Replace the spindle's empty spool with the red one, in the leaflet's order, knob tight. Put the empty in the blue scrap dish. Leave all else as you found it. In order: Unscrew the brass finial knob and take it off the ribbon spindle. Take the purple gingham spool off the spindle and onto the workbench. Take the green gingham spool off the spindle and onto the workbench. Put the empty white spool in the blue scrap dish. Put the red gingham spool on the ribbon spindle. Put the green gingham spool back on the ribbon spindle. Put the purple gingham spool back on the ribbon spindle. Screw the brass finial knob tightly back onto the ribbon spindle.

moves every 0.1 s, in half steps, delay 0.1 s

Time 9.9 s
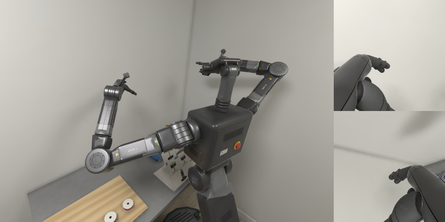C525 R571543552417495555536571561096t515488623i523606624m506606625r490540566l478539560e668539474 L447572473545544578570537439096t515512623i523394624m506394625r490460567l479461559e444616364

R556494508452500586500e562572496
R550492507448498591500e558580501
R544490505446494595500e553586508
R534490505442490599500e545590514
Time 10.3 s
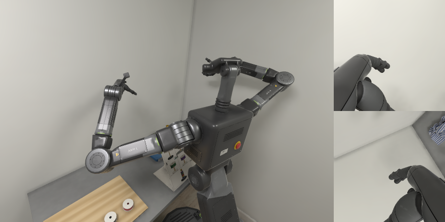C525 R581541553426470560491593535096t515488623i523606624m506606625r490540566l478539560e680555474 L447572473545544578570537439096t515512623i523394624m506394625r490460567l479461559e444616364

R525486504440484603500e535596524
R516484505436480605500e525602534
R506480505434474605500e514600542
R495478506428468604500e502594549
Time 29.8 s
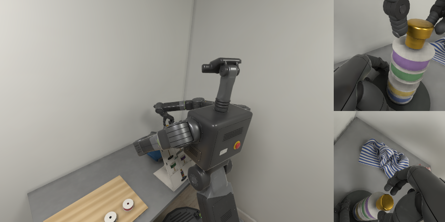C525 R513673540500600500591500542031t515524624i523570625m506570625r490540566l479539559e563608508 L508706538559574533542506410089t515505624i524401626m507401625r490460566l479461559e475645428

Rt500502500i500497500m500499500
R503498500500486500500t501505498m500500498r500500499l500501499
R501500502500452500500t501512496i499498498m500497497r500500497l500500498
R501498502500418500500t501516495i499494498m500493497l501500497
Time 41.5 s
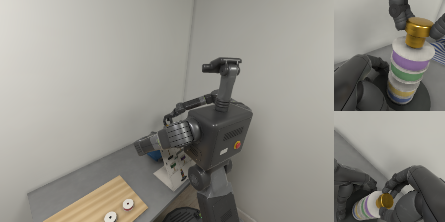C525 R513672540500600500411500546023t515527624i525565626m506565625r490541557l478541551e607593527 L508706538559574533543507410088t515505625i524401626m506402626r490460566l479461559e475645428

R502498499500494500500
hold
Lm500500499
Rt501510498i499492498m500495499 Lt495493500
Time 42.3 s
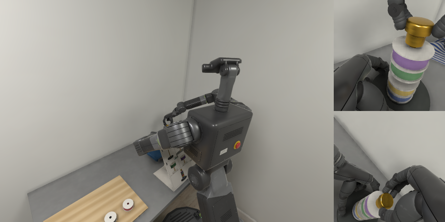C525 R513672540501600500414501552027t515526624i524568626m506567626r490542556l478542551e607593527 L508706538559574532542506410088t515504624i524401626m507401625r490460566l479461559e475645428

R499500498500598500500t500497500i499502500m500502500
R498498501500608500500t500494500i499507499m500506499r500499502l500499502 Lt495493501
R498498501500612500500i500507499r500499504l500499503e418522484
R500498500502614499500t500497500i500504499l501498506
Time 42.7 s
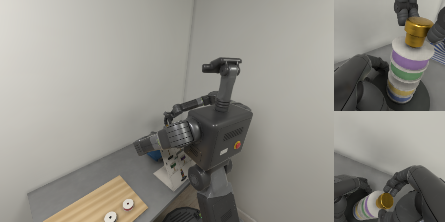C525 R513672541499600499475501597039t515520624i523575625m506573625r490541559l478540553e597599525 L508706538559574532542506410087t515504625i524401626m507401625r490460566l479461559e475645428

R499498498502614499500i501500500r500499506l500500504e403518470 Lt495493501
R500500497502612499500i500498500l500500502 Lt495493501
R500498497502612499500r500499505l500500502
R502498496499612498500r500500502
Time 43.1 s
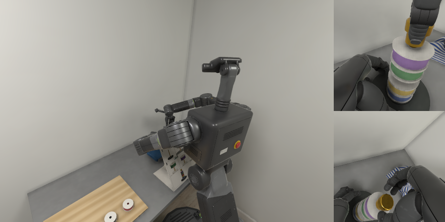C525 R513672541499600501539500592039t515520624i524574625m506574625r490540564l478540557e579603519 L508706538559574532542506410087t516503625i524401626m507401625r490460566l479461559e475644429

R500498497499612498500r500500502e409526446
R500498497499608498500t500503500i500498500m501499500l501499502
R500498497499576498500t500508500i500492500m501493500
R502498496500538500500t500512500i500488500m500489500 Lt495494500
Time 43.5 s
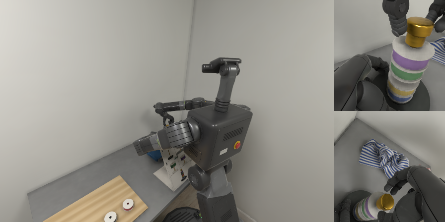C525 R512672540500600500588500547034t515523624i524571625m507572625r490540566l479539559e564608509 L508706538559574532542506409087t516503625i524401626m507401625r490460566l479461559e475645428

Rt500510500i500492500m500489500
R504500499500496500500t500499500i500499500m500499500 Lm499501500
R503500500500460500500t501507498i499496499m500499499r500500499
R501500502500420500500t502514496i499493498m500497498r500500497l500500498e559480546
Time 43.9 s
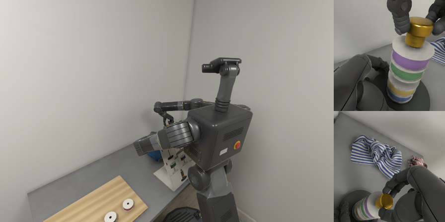C525 R512672540500600500583500556025t515526625i524566626m506567625r490540566l479539559e565608510 L508706538559574533542506410088t516504624i524401626m506401625r490460566l479461559e475645428

R501498502500394500500t502519494i499490497m500494497l501500497 Lm500501501
R503498500500388500500m500493497r500500497
R503498500500386500500t502518495i499489497m500492498r500500497l501501497e590468547
R501498502498388501500r500500497
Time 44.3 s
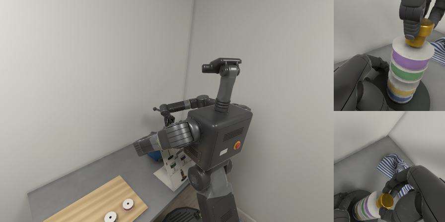C525 R513672540500600500523500597023t515527624i524566626m507566625r491540562l480539556e580603520 L508706538559574533542507410088t516504624i524401626m507401626r490460566l479461559e475645428

R501498502498386501500i498490497r500500497l500500498e594468535 Lt495493501
R500498500498386501500r500500497l500500498 Lm499501500
R502498499500386500500
R502498499500388500500m499494498r500501497l500501498e579480516 Lt495492501
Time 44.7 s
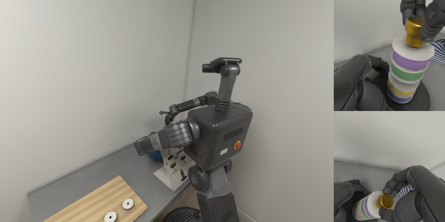C525 R513672540501600500450501587023t515527624i524566626m507565625r491540559l479540553e598598525 L508706538559574533542506410088t516504625i524401626m506402625r490460566l479461559e475645428

R502498499501396502500
R500500497498406501500e542470506
R502498499498422501500t500512497i499493498m500496498
R500498500498456501500t500502500i500498500m500499500r500500501
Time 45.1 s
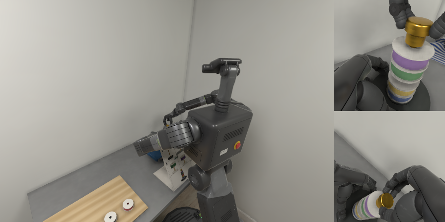C525 R513672540501600500412501548023t515528624i524566626m506566625r491541557l479540552e606593527 L508706538559574533542506410088t515504625i524401626m506402625r490460566l479461559e475645428

R500500500498496501500t500499500i500500499m501500500
R502500499500542500500t500498500i500501500m500501500 Lt495492501
R500500497500574500500t500498500i500502500m500502500
R499498498500596500500t500497500i500502500m500502500 Lt495493500
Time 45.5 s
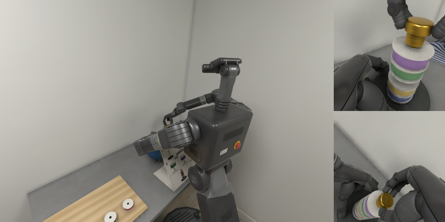C525 R513672540501600500422501562028t515525625i524568626m506568626r491541558l479540552e605594527 L508706538559574533542506410087t516504625i524401626m506401625r490460566l479461559e475645428

R498498501500608500500t500494500i499506500m500506500r500500502l500499502
R499498498501612502500m500505500r499500504e421520484
R499498498502612499500t500497500i500503500l500499505
R500496500502612499500l500499503
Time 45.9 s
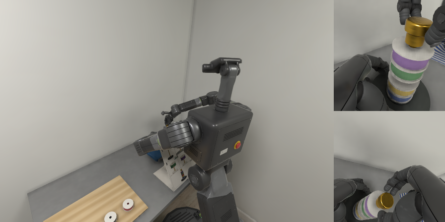C525 R513672541499600500492500600039t515520625i524574626m506574626r490541562l479539556e593599524 L508706538559574533542507410088t515504624i524401626m506401625r490460566l479461559e475644429

R499498498499614498500r500500502l501499503e402526466 Lm500501500
R500498497500612500500r500500502l500500502 Lt495492501e500506500
R500498497500612497500r500500502
R500496497500612497500r500500502 Lt495491501
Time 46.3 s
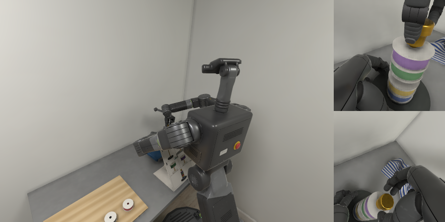C525 R513672541499600500555500584039t515520625i524574626m506574626r490540564l479539558e575604517 L508706538559574533542506410087t516504624i524401626m506401625r490460566l479461559e474645428

R500500497499610498500t500503500i500497500m500498500r500500502l500500502
R502500496500580500500t500508500i500492500m500492500 Lt495491501
R503500498500542500500t500513500i500488500m500488500
Rt500504499i499497499m500498499l501501500
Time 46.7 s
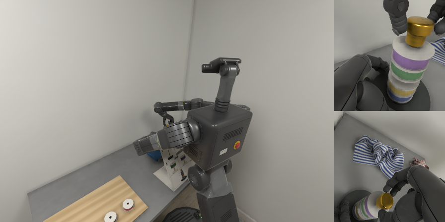C525 R512672540500600500590500543026t515526625i524567626m506567626r490540566l478539560e563608508 L508706538559574533542506410087t516504625i524401626m507401625r490460566l479461559e474645429

R503498500500496500500t501509497i499496498m500497498r500500498l501501498
R501498502500464500500t502516495i498493497m500495497r500500497l501500497e526488521
R501498502500424500500t502517495i499492498m500493498l501500497 Lt495491501
R504496502500396500500i499491498r500500497l501500497
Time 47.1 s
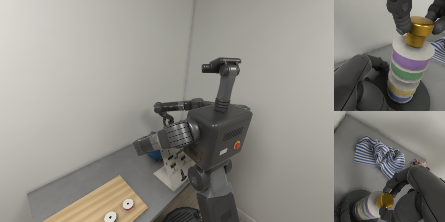C525 R512672540500600500579500561024t515528624i523567625m506566625r490540563l479539557e568607512 L508706538559574533542506410087t516503625i524401626m507401625r490460566l479461559e474645429

R504496502500386500500r500500497e588470554
R501498502500384500500l500500498
R501498502500384500500r500500497l500500498e591464542 Lt494491501m499502500
R501498502498386501500
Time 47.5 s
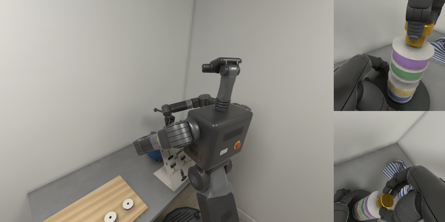C525 R513672540501600500516500599023t515527624i524566625m506566625r490540560l479539554e584601521 L508706538559574533542506410087t516503625i524401626m506401625r490460566l479461559e474644429

R501498502498386501500r500501497l500501498e594472529 Lt494492501
R500498500498384501500
R500498500501386502500e580480517
R502498499501394502500t501517495r500501498l500501499 Lt495493500e503512498
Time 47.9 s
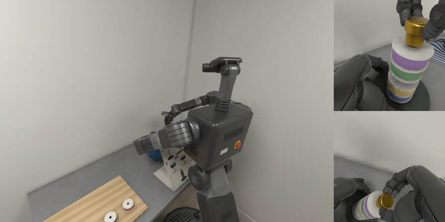C525 R513672541501600500437501578023t515527624i524566625m506565625r490541557l479540552e601597526 L508706538559574533542506410087t515504625i524401626m506402625r490460566l479461559e474644429

R500498497500404503500e543472508
R499498498498418501500 Lt495493500
R499498498500448503500t501515496r499502499l500501499 Lt495494500
hold
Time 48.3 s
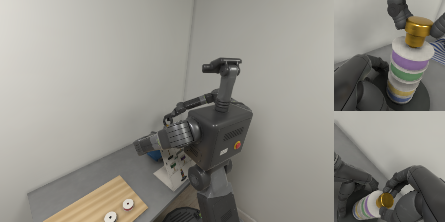C525 R513672540500600500409500542023t515528624i524567625m506566625r490543556l478542551e607592527 L508706538559574533542506410087t515504624i524401626m506402625r490460566l479461559e474645429

hold
R499498498 Lt496493501m500500501
hold
Rt500507498i499496499m500497499 Lt496492501
R499500498500502500500t500499500i500501500m500501500
R500502497499526498500e499518498
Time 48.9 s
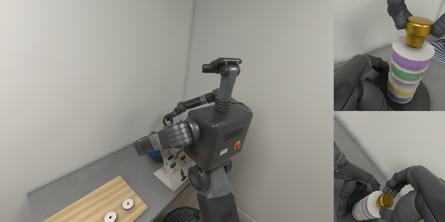C525 R513672540500600500409500542025t515527624i524567625m506566625r490543556l478542551e607592527 L508706538559574533542507410087t516504624i524401626m506402626r490460566l479461559e474645428

R500500497499560498500t500499500i500502500m500502500
R502500499500590500500t500499500i500502500m500502500 Lm500499500
R500498500503602500500t500497500i500503500m500503500
R500498500503608500500t500495500i500504500m500505500r500499502l500499501 Lt495491501
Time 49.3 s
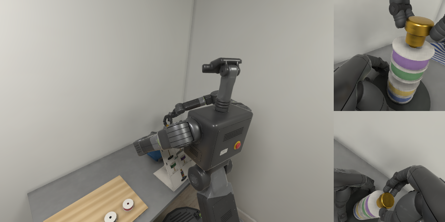C525 R513673540500600499448500585031t514524624i524571625m506570625r490543556l478542551e603598526 L508706538559574533542506410087t516504624i524401626m507402625r490460566l479461559e474645428

R497498500502608499500r500498506l501498505e417518482
R500498500502610499500r500498504l500498503 Lm500499500
R500498500502608499500t501498500i500501500r500498506l501498505
R502498499499608498500r500499505l501499504e409520466
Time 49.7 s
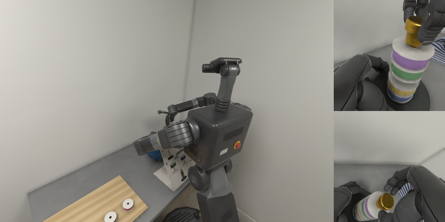C525 R513672541499600500508500600037t515521624i524573625m506574625r490541561l478540555e587602522 L508706538559574533542506410087t516503625i524401626m507402625r490460566l479461559e474645429

R502498499499610498500e409516458 Lm499499500
R502496499500610497500
R500498497502610499500r500500501l500500502e412522446
R502500496500590500500t500504500i500495500m500495500r500500501
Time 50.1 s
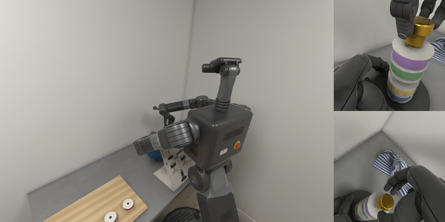C525 R513672541500600500573500569038t515520624i524573625m506574625r490540565l479539559e570606514 L508706538559574533542506410087t516503625i524401626m506401625r490460566l479461559e474645429

R502498499500554500500t500510500i500489500m500490500l500500501 Lt495492501
R504498499499520498500t500511500i500488500m500488500
Rt500509500i500494500m500495500 Lt495493501
R502498499500480500500t500502499i499498499m500500499
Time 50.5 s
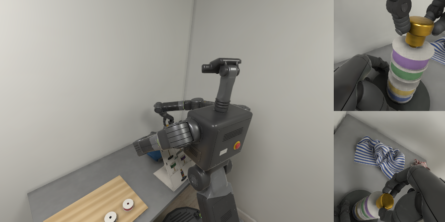C525 R513672540500600500587500549025t515526625i525565626m506565626r490540566l478539560e565607510 L508706538559574533542506410087t516503625i524401626m506401625r490460566l479461559e474645428

R500500500500442500500t501509497i498496498m500498498r500500498l501500498
R501498502500408500500t501515496i498491497m500494497r500500497e568474547 Lt495494500
R503498500501392502500t501515496m500493497l501500497
R503496500501392502500t501516496i499489497m500492497r500500497 Lt495495500
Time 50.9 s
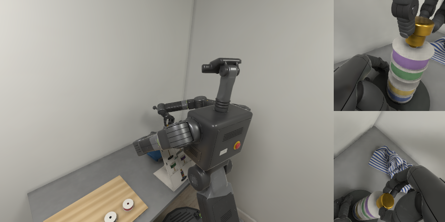C525 R513672540500600500552500585024t515527624i524566626m506566625r490540563l479539558e575604517 L508706538559574533542506410087t516503625i524401626m506401625r490460566l479461559e474645428

R503496500500390500500r500500497l501500497e588472541
R500496500500392500500 Lt495495500
R502496499500390500500t501517495m500493498r500500497l500500498e589474528
R502496499498390501500l500500498
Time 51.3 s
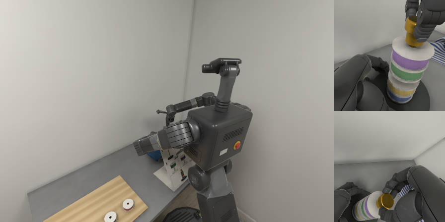C525 R513672540500600500482500598023t515527624i524565626m506565625r490540560l479539555e592599524 L508706538559574533542506410087t516504624i524401626m506402625r490460566l479461559e474645428

R502496499498392501500e578476517
R502498499500396500500r500501498l500501498
R502496499501406502500e550474507
R502496499498414501500 Lt495493501
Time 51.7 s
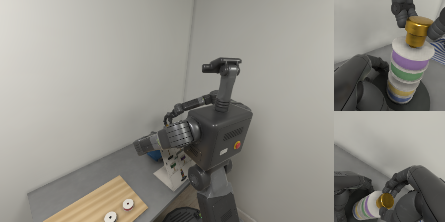C525 R513672540501600501418500558023t515527624i524566626m506566625r490541558l479540552e605594527 L508706538559574533542506410088t515504624i524401626m506401625r490460566l479461559e474645428

R500490500498442501500t502516496m500492497r500501499l500501499e513472500
R500482500498472501500e507476500
R500474500e504480499 Lt496493501
R500470500r500501499l500501499e504482499
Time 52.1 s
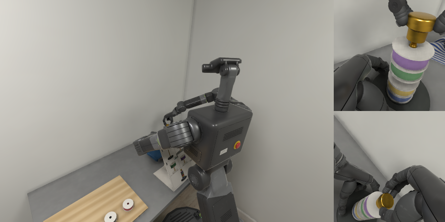C525 R513670540500600500409500541023t515527624i524565626m506565625r490542557l478541551e607590527 L508706538559574533542506410087t515504625i524401626m506401625r490460566l479461559e474645428

R500476500
R500486500500500500500 Lm499500500
hold
hold
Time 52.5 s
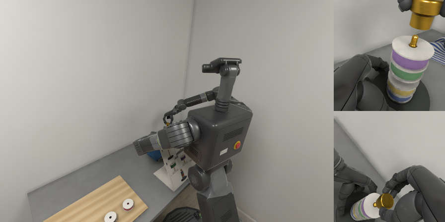C525 R513667541500600500409500541023t515527624i524565626m506565625r490542556l478542551e608588527 L508706538559574532542506409087t516503625i524401626m506401625r490460566l479461559e474645429

hold
hold
R498498497
R496498498t503517495r499501500 Lt496494500
Lt496495500m499501500
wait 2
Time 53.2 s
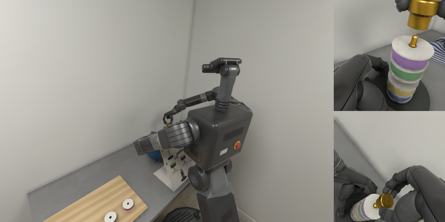C525 R512667540500600500409500541023t515527624i524565626m506565625r489543556l478542551e607588527 L508706538559574533542506409087t516504624i524401626m506401625r490460566l479461559e474645429

R513494500 L499488498t496494501
R526490505 L499468498t498494501i500502500m500503500
R548482511t502516496m500493498 L497436500499502496500t500496500i500501500m501502500
R568474514 L498410501498504491500t502494500i500504500m501504500r500499498l500500498
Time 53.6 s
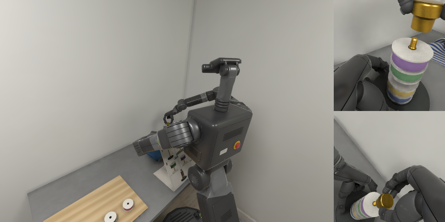C525 R515666541500600500409500541023t515527624i524565626m506565625r489543556l478542551e612588527 L508702538559574532542506410081t513499625i524402626m506403625r490460566l479461559e472644427

R585468516e581480494 L501396502494506489500t502503499i500501500m500502500r500499500l500500501
R590468520e584478489 L507402502494506489500t501499500i500504500m500505500r500500501l500500501
R587470520500502500500 L518428507494504492500i500504500m500505500
R575476516 L523460508495500494500t500496500i500506500m500507500
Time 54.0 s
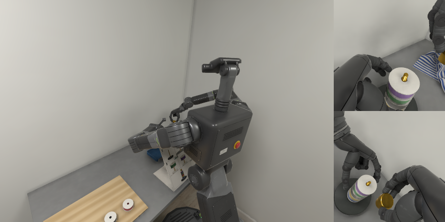C525 R531661546500600500409500541023t516527624i524565626m506565625r489543556l478542551e628584525 L508684539565571528539501408076t515498625i524406626m506407625r490460566l479461560e466637428

R556480511 L521482504498500497500t500491500i500510500m500510500
R535486506 Lt500490500i500511500m500512500
R517490500 Lt500490500i500511500m500512500
L498498497503502500500t500491500i500511500m500507500
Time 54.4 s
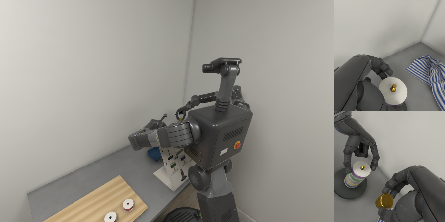C525 R542658548500600500409500542023t516527624i524565626m506565625r489543556l478542551e636584523 L511681540566570527539498408052t515487625i524419626m506421625r490460566l479461560e467636429

R500496497 Lt500492500i500505500m500505500
Lt500499500i500501500m500501500
Lt500493499i499504499m500504499r500500498l500500498
L500496497t501487498i499507499m500506498r500500497l501500497
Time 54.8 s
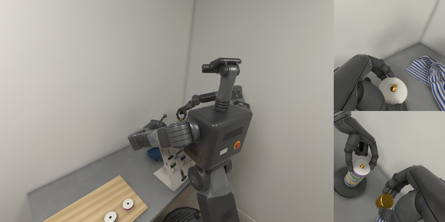C525 R542658548500600500409500542023t516527624i524565626m506565625r489543556l478542551e636584523 L511681540566570527539499408048t515486625i524421626m506424625r490460566l479461559e467636429

L500486497t501485498m500507498
L500472497t501484497i499511498m500509498r500500497l501499497
L498454497r500500497e487478502
Ri498491498m500494498 L498444497m500509498l500500498
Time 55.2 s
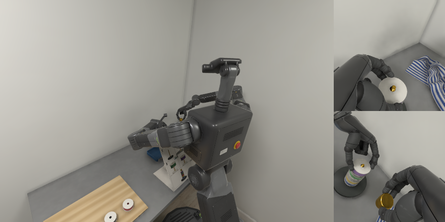C525 R542658548500600500409500542023t516527624i524565626m506565625r489543556l478542551e636584523 L511678540566570527539499408045t515484624i524422625m506425625r490460563l479460556e466635429

L500448497r500500497l500500498
L502460496
L500478497i499509499r500499497l500499498
hold
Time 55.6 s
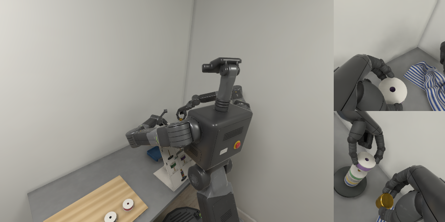C525 R542658548500600500409500542023t516527624i524566626m506565626r489543556l478542551e636583523 L511669540566570527539499408045t515485624i524423625m506426625r490460559l479460553e464631429

hold
L500496497r500499498l500499498
hold
hold
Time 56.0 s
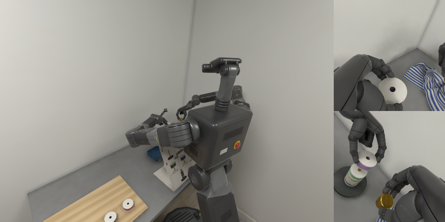C525 R542658548500600500409500542023t516527624i524566626m506565626r489543556l478542551e636583523 L511669540566570527539499408045t515485624i524423625m506426625r490458556l478458551e464631430

L499498496r499499499
R499496496 L496498495
hold
hold
hold
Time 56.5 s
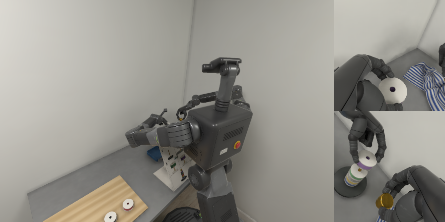C525 R542658548500600500409500542023t516527624i524566626m506565626r489543556l478542551e636583523 L511669540566570527539499408045t515485624i524423625m506426625r490458556l478458551e463631429

L508498484501504502500
L516500468502508503500
L526504445501514504500
L536506428502518506500
L545510414502524506500e474504459
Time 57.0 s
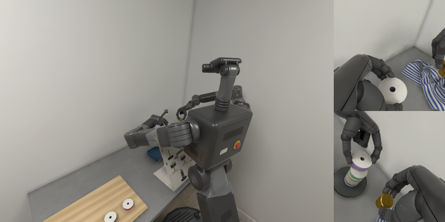C525 R542658548500600500409500542023t516527624i524566626m506565626r489543556l478542551e636583523 L514670533566572523533501406045t515485624i524423625m506426625r490458556l478458551e461633424

L552518406503526508500e476506458
Rt501515495 L548538411502524506500e483512460
L542560423502520506500
L528584447501514504500
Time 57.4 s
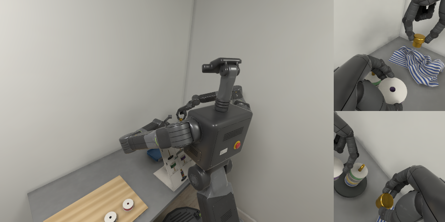C525 R542658548500600500409500542023t516527624i524566626m506565626r489543556l478542551e636584523 L524676517565575515518504402045t516485624i524423625m506426625r490458556l478458551e457636416

L516596468501508502500
L506604485500504500500
L501598494
L500582497
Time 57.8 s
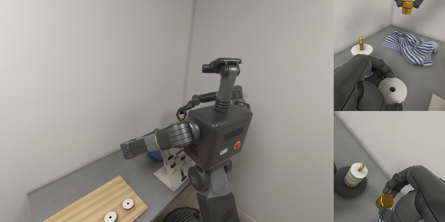C525 R542658548500600500409500542023t515527624i524566626m506565626r489543556l478542551e636584523 L527695511565575511512504401045t516485624i524423625m506426625r490458556l478458551e462642415

L499562498
L500542497
L499530498
hold
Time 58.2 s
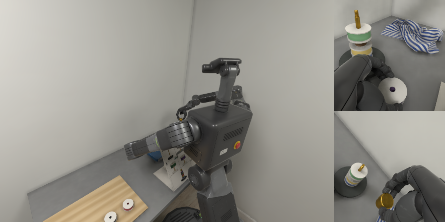C525 R542658548500600500409500542023t515527624i524566626m506565626r489543556l478542551e636584523 L527707511565575511512504401045t516485624i524423625m506426625r490458556l478458551e464644416

L499504498
hold
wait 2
Lt500488498i499507499m500506498r500499500
Lt500496500i500502500m500502500r500499500
